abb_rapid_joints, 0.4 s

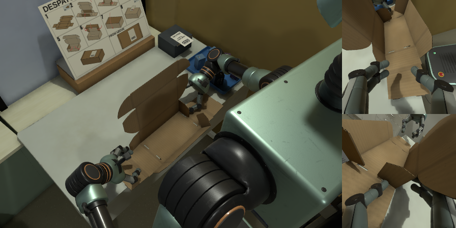R joints 31 7 40 66 -95 -63, 508 -106 32, -15 87 -46, 72 42 56, 46, tips 0 -31 145, 12 32 146, -12 33 146. L joints -13 26 108 67 -74 -6, 400 189 64, 22 -68 -70, -95 3 -33, 46, tips 0 34 146, 12 -28 147, -12 -29 146. Torso joints 716. Base. Camera -22 375 926, 47 -38 -80, -60 -80 3
T_ROB_R: MoveAbsJ [30.7,7.3,40.4,65.6,-94.8,-62.7], vmax, fine, tool0;
T_ROB_R: g_MoveTo 46.4;
T_ROB_R: Set_thumb [0.0,-31.1,144.8];
T_ROB_R: Set_index [11.5,32.0,146.2];
T_ROB_R: Set_middle [-11.5,32.7,146.4];
T_ROB_L: MoveAbsJ [-12.9,25.7,107.8,67.2,-74.4,-6.2], vmax, fine, tool0;
T_ROB_L: g_MoveTo 45.6;
T_ROB_L: Set_thumb [0.0,34.2,145.6];
T_ROB_L: Set_index [11.5,-28.4,146.6];
T_ROB_L: Set_middle [-11.5,-28.7,146.4];
Set_torso [715.9];
Set_base [0.0,0.0,0.0];

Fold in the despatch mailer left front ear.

T_ROB_R: MoveAbsJ [30.7,7.1,38.4,65.3,-93.0,-65.3], vmax, fine, tool0;
T_ROB_R: g_MoveTo 69.4;
T_ROB_R: Set_thumb [0.0,-54.5,146.0];
T_ROB_R: Set_index [11.5,31.3,146.7];
T_ROB_R: Set_middle [-11.5,33.1,146.4];
T_ROB_L: MoveAbsJ [-27.7,15.7,125.9,42.0,-71.8,9.0], vmax, fine, tool0;
T_ROB_L: g_MoveTo 27.3;
T_ROB_L: Set_thumb [0.0,25.1,144.2];
T_ROB_L: Set_index [11.5,-22.9,145.9];
T_ROB_L: Set_middle [-11.5,-23.3,145.7];
Set_torso [714.8];
Set_base [0.1,0.0,0.0];
